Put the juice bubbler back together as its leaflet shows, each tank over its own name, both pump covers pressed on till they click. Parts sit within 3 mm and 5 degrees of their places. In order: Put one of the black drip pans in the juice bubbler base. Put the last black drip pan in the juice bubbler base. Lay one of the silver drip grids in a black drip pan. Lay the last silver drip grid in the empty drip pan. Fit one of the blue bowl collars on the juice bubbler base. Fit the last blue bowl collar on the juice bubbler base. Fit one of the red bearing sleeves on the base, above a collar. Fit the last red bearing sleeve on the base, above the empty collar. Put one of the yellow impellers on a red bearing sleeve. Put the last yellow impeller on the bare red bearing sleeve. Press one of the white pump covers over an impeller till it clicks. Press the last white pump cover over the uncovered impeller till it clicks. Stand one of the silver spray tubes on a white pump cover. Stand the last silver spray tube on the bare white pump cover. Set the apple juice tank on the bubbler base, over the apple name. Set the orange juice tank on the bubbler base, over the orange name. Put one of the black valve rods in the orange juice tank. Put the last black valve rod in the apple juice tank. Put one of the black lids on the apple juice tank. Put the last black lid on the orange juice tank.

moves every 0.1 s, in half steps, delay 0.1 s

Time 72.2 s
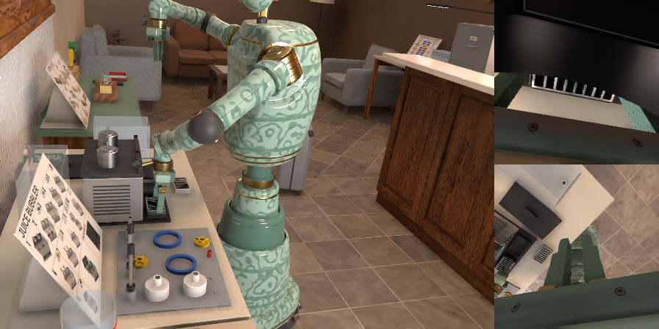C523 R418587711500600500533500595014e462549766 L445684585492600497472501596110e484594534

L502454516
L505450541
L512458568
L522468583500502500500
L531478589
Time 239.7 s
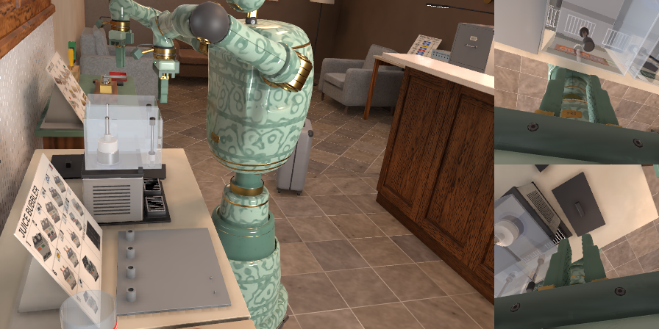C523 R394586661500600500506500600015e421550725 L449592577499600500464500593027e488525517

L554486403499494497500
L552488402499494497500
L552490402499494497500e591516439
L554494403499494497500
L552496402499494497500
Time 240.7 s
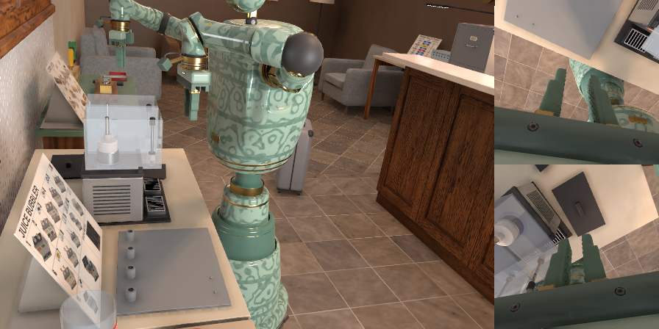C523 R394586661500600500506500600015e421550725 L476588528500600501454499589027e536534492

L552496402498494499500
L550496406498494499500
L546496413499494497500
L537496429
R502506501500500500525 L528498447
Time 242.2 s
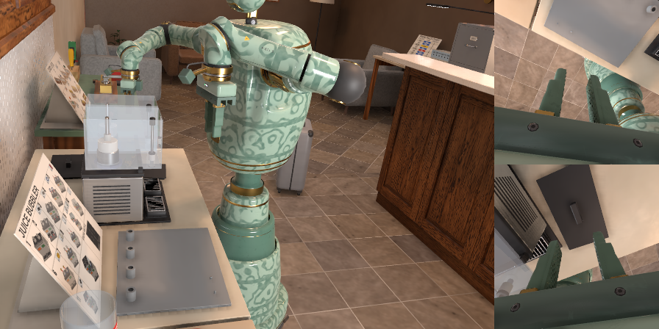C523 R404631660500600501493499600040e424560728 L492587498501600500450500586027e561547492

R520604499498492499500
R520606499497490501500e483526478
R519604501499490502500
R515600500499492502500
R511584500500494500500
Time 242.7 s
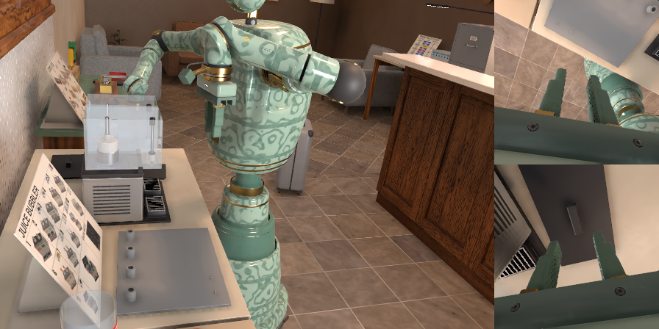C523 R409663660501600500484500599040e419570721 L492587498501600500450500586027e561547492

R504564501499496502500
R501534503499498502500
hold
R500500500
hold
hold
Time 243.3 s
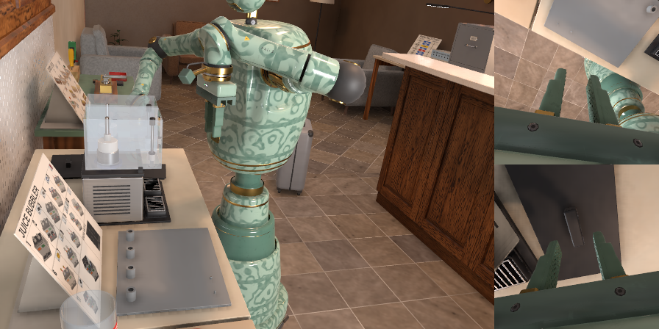C523 R410672660500600500482500598040e418574718 L492587498501600500450500586027e561547492

hold
R500498500
R498498499
hold
R500500500
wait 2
R503526499
R503552497
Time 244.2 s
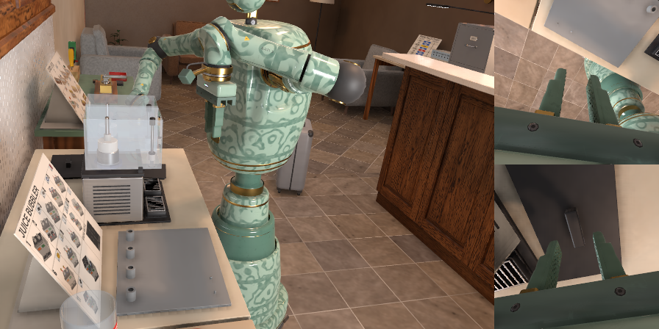C523 R410671660500600500482500598040e417574718 L492587498501600500450500586027e561547492

R503554497
R503544499498498499500
R502540501
R502536501
R500520500
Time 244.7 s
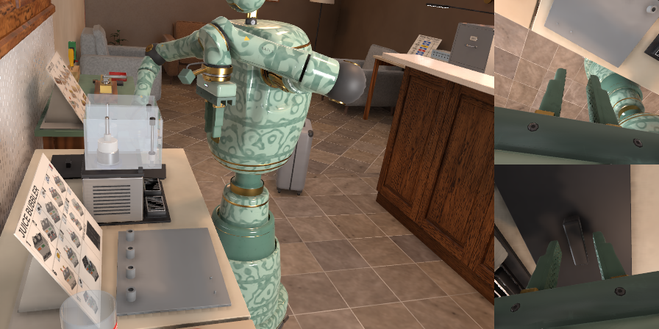C523 R411685659501600499481501598040e416581713 L492587498501600500450500586027e561547492

R500506500
hold
hold
R500498500500500500460
hold
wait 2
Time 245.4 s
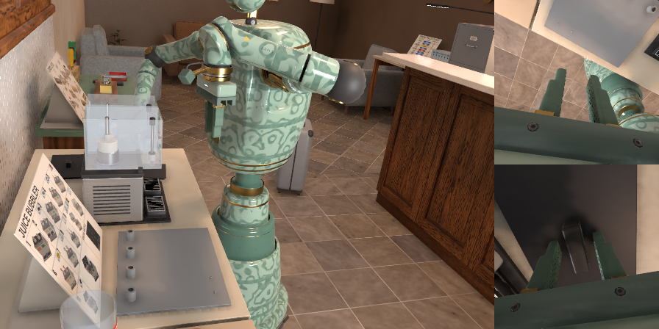C523 R411687659501600499481501598040e416582712 L492587498501600500450500586027e561547492

hold
hold
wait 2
R500496500
R499474502
R499444502
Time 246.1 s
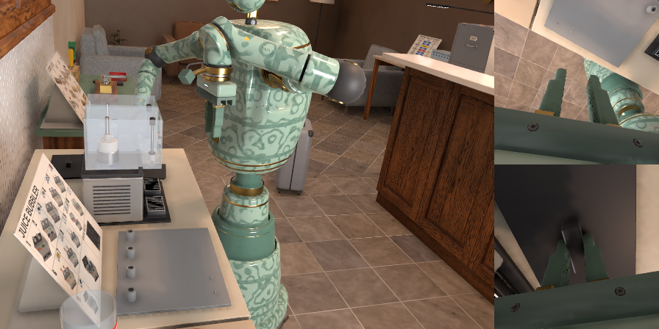C523 R411687659501600499481501598017e416582712 L492587498501600500450500586027e561547492

R497418501
R494402500
R491394501
R492392499500498500500
R492396499
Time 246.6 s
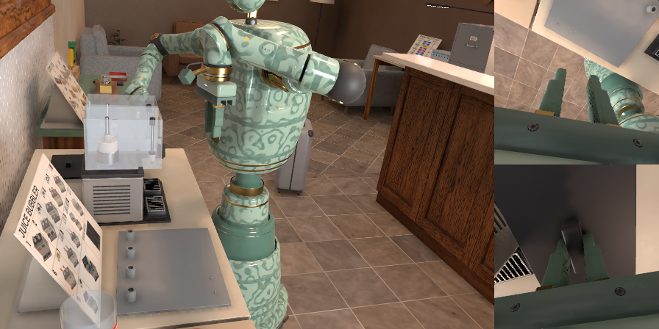C523 R409662660500600499481501598017e419571720 L492587498501600500450500586027e561547492

R490394498501498498500
R493392497501498498500
R493392495
R492392493500498500500
R494394489500496500500
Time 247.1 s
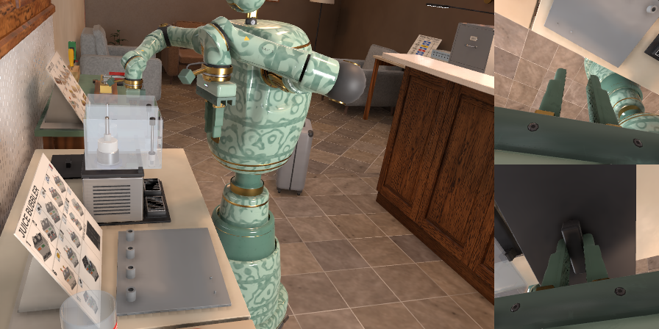C523 R406633659500600499479501598017e424562727 L492587498501600500450500586027e561547492

R493394486
R491392484501498498500
R494392478501498498500e478470478
R497396469500498500500e471466469
R498404456500496500500
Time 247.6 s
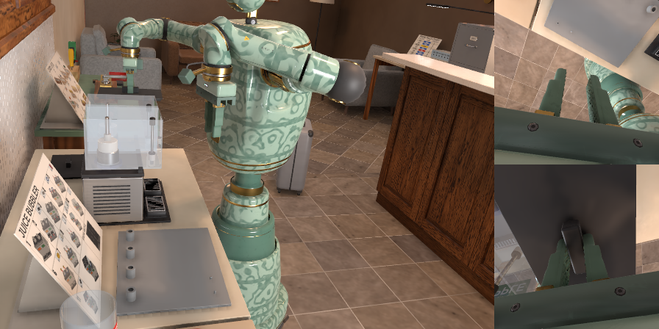C523 R404605655500600500477500597017e422555726 L492587498501600500450500586027e561547492

R501410442
R505430422500498500500
R511452408500498500500
R512472399500498500500
R513488397499498502500
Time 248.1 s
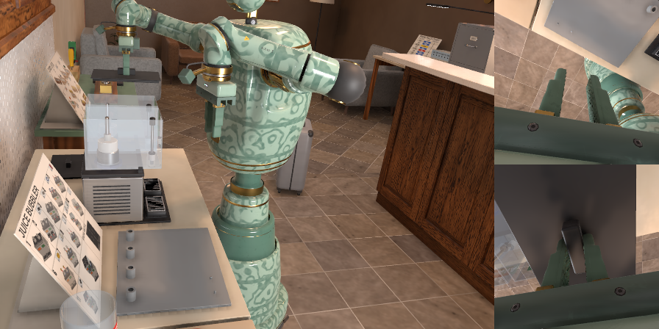C523 R406586632500600501475499597017e407545703 L492587498501600500450500586027e561547492

R514510400499498502500
R511528412
R508544443498498499500
R501550475
R500532496
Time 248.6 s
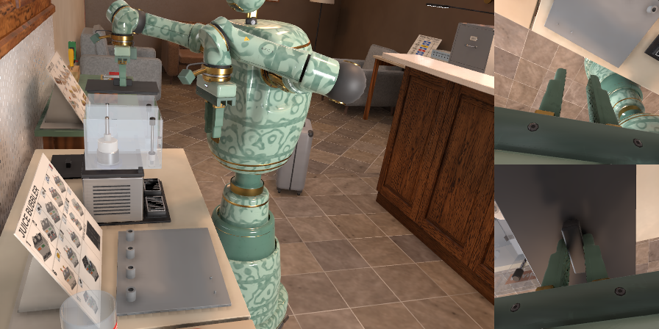C523 R408593614500600501473499596017e401546685 L492587498501600500450500586027e561547492

hold
R501500503
hold
hold
hold
R499510502500498500500
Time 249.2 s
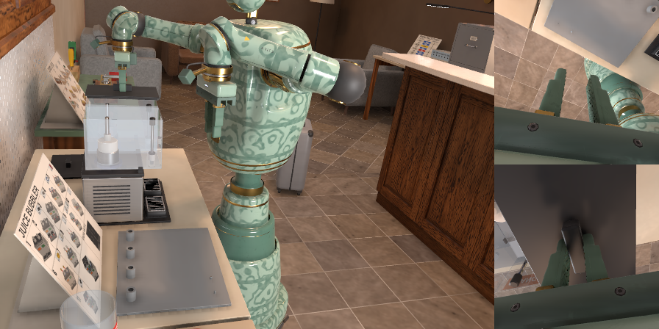C523 R408596614500600500473500596017e401549685 L492587498501600500450500586027e561547492

R499520502
R499522502
R500518500
R502516501
R502514501
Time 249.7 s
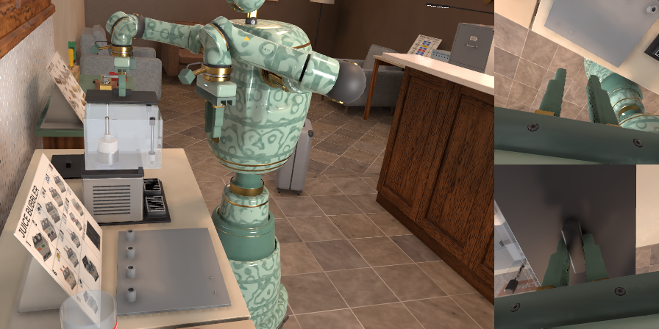C523 R408600614500600500472500596017e401551685 L492587498501600500450500586027e561547492

R500510500
hold
hold
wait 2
R502500501500500500513
hold
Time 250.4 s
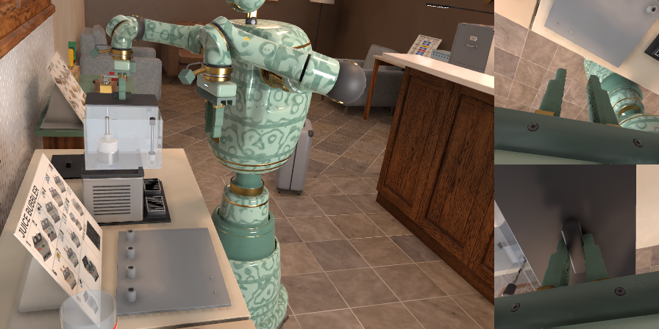C523 R408602614500600500472500596017e401553685 L492587498501600500450500586027e561547492

hold
hold
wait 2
R500478500
R497458503500502500500
R486450509499510502500
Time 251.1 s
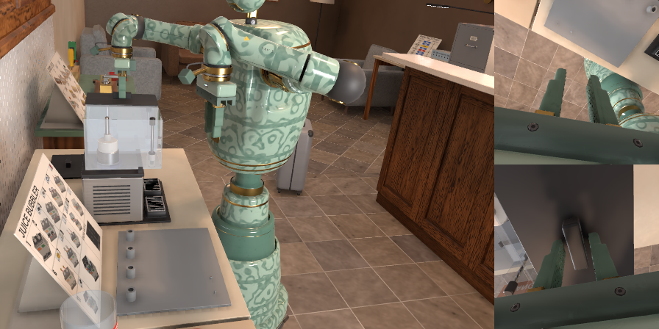C523 R408598614500600500473500596030e401550685 L492587498501600500450500586027e561547492

R468452520500520504500
R449460531500526506500
R434472541499530508500
R428480545499534508500
R428486545501534509500
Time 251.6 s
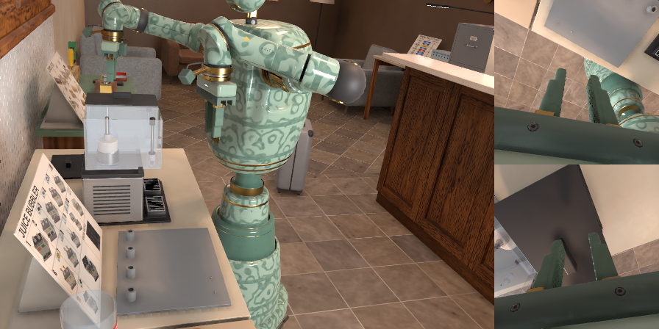C523 R393589622495600500498500600030e404545693 L492587498501600500450500586027e561547492

R428492545501532509500
R427500548501534509500
R429508549501534509500
R429514547503532508500
R434518542503530508500
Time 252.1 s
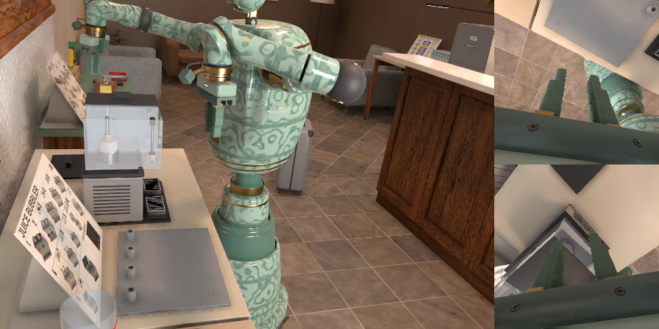C523 R376589634489599503526500597030e406545699 L492587498501600500450500586027e561547492

R437522539503530508500
R449520531503524508500
R463514524502518505500
R480506512501510503500
R494502504
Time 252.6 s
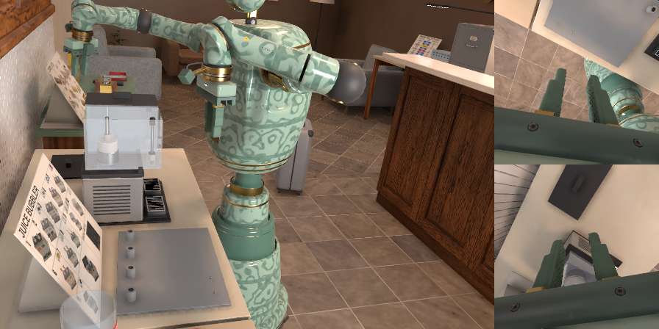C523 R362594642485599508547500588030e406547700 L492587498501600500450500586027e561547492

hold
hold
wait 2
R500504500 L500504500
R500516500e497516501 L500516500e497526497
R500534500e496530500 L500532500e494552493
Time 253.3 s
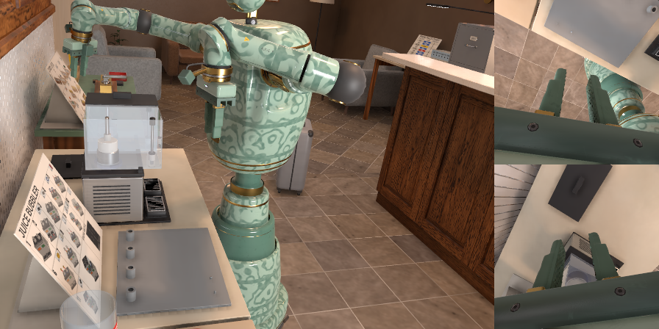C523 R361595642485598508547500588030e406548700 L492587498501600500450500586027e561547492

R501548498e495540502 L498548499e494566493
R499552497e495542502 L498554499e496564494
R500554500e494546504 L502556501e496562494
R501550503e494546504 L502550501e496560494
R501542503e494542504 L502542501e496558494
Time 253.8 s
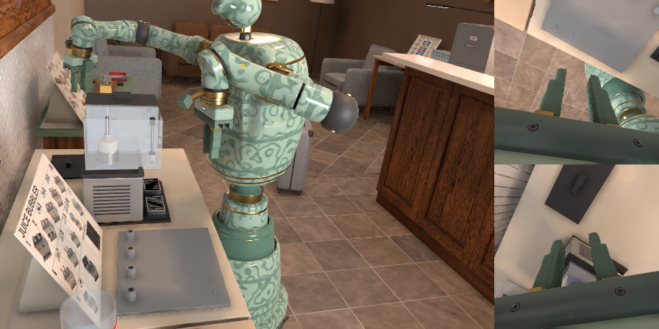C523 R361610642485598509547500588030e404561701 L491603498501600500449500586027e560566490

R502530501e494538504 L501532503e495552496
Re497524503 L501516503e494534498
L502502501e500514500
Le499504502
hold
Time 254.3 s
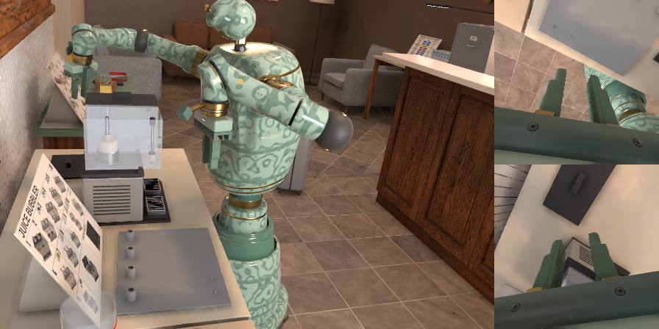C523 R361614642485598508547500588030e403566702 L492607498501600500449500586027e559574490

hold
R497504503500502500510
R477516514501512503500
R455530527502522505500
R442546533504528506500
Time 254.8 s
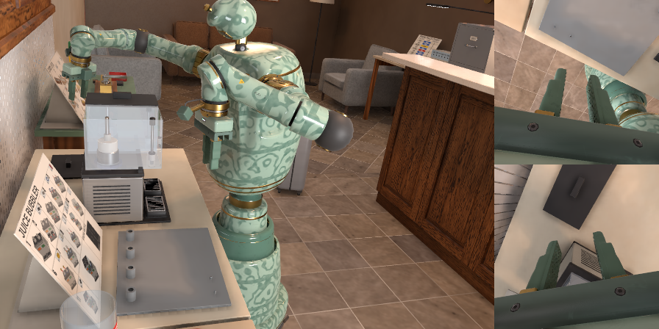C523 R358616644484598510552500585040e403567701 L492607498501600500449500586027e559574490

R441560535504532506500
R456576530506534507500
R471586523505534509500 L502500501
R480592518505534509500
R485594516506534507500
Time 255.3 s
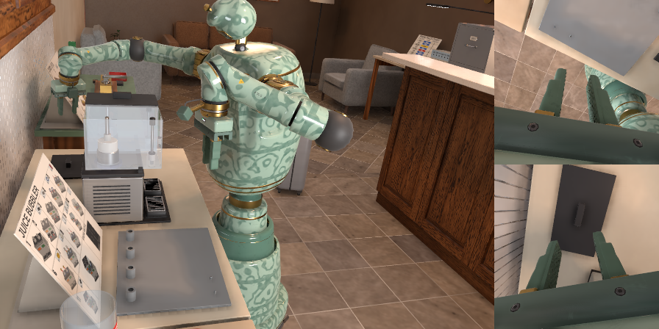C523 R346636652483597519575500566040e400574697 L492607498501600500449501586027e559574490

R488594514507534505500
R490592513507534505500
R493592512507534505500
R494588510505530504500
R497576507503522503500
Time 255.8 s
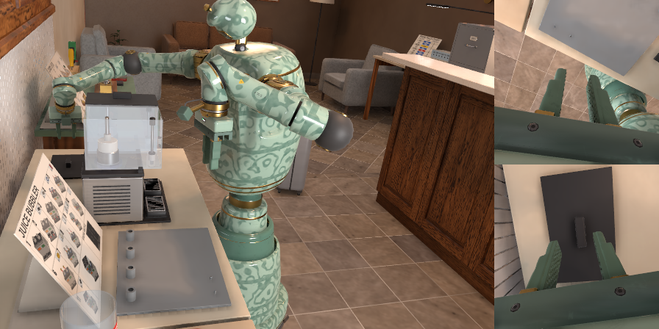C523 R343661655488595530592499538040e398586689 L492607498501600500449501586027e559574490

R499556504503512503500
R502532501
hold
hold
R500498500
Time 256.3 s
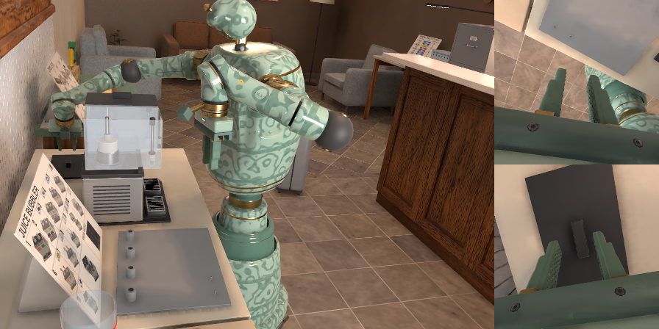C523 R342671656489594533595500531040e398593684 L492607498501600500449501586027e559574490

R500502500
R502526501
R504548501498500499500
R502552501
R502544501
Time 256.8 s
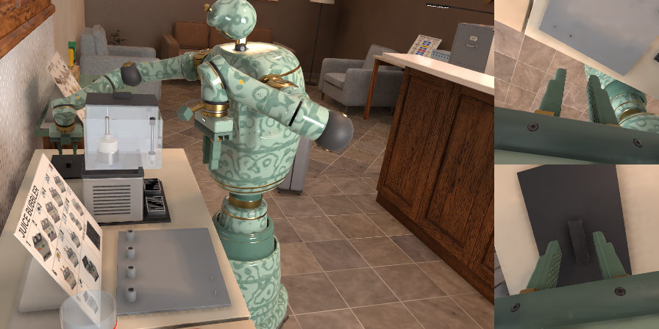C523 R343680656490594532595500531040e398598681 L492607498501600500449501586027e559574490

R503540499
R500536500
R500520500
R502506501
hold
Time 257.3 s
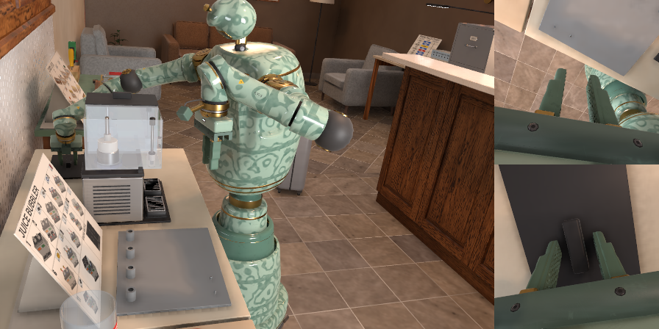C523 R343687656490594532595500531040e399602678 L492607498501600500449501586027e559574490

hold
R500500500500500500460
hold
hold
hold
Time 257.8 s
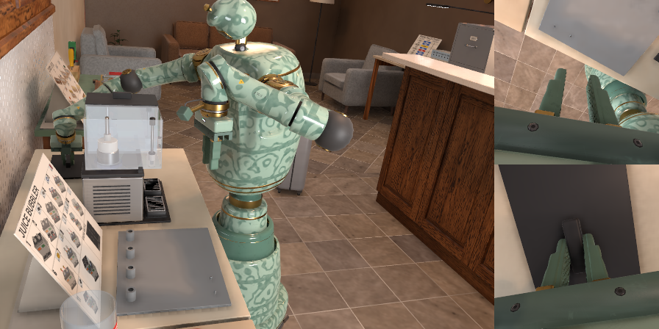C523 R343687656490594532595500531017e399602678 L492607498501600500449500586027e559574490

R500484500
R500458500
R497430501
R497408501
R496394499500498500500
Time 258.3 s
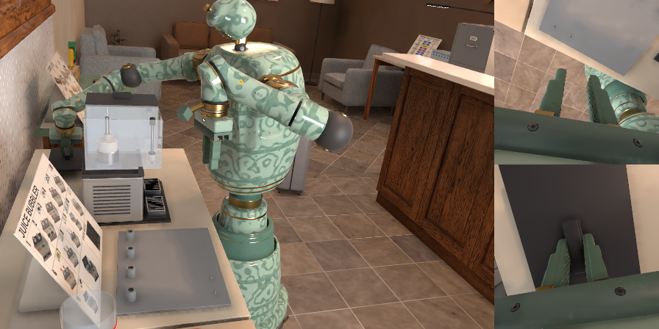C523 R342674656489594532595501531017e398594684 L492607498501600500449501586027e559574490

R497392497501494498500
R498390495501488498500
R499392493501478498500
R499394491500472500500
R502392490500472500500
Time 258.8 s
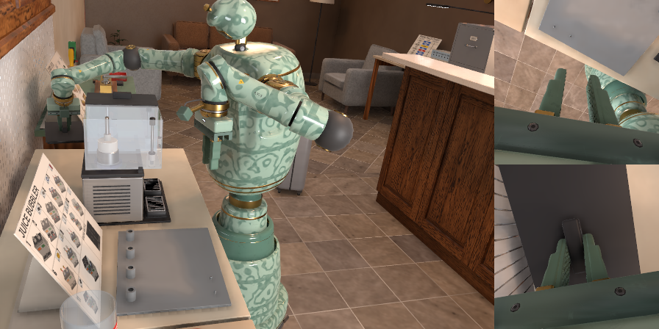C523 R341645654484594530589501546017e398579691 L492607498501600500449501586027e559574490

R503390488500470500500
R505394487501470498500
R509392482501470498500
R513392479500470500500
R519396475500470500500
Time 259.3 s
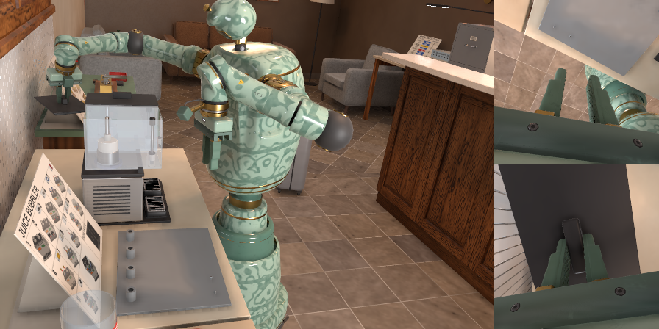C523 R343616650477594524573501569017e400565694 L492607498501600500449501586027e559574490

R527398470500470500500
R535406462500470500500
R544412455500470500500
R553424448500470500500e506464485
R562434443500470500500e505468483
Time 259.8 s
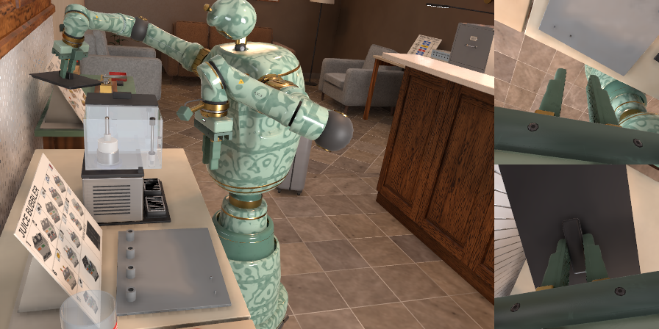C523 R352594641471594517553501585017e403554694 L492607498501600500449501586027e559574490

R568446437501470498500e504468478
R574458433501470498500e502472473
R578470430500470500500
R578480428500470500500
R580486429500470500500
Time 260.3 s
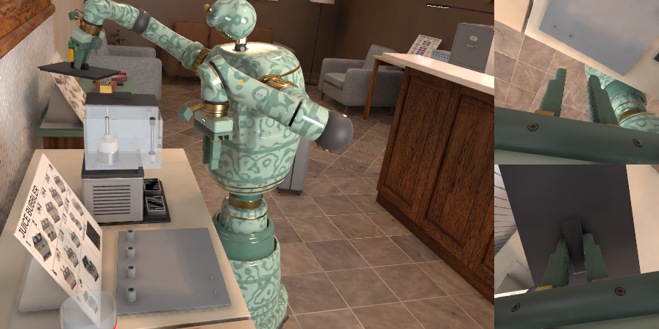C523 R373582621467594508524500597017e404546686 L492607498501600500449501586027e559574490

R580492429498470499500
R581496427498470499500
R581500427500470500500
R582502425501470498500
R582504425499470497500e496500434
